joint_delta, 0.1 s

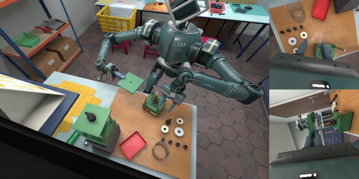R joints 69 57 -74 92 -11 58 -2, 478 -121 248, -4 100 -1, 0 -1 -100, 9. L joints 97 50 -81 116 80 -89 -122, 478 180 220, 40 -5 -91, -13 -99 -1, 46. Torso joints 345. Base. Camera 823 243 816, -46 -37 -81, -61 79 -1

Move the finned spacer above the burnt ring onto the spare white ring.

R499500501500502500499491 L518460524534536481522500 B500500500
